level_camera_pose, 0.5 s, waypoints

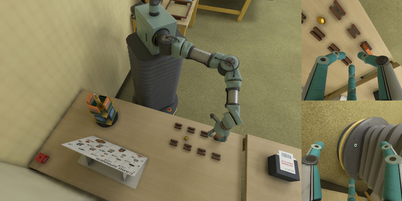R -34 1413 1325, 32 87 -38, -2 -39 -92, 142, tips 0 -82 147, 71 41 147, -71 41 147. L 392 945 339, -1 100 0, 49 1 87, 35, tips 0 26 147, 22 -13 146, -22 -13 147. Base. Camera 1820, -1 85 53, 100 1 0
R491853581532587462498461408142t500500500i500500500m500500500 L598736335499600500549501587035t500500500i500500500m500500500 B500500500

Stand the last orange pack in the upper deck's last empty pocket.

L615738339500600500533500594035 B499500500
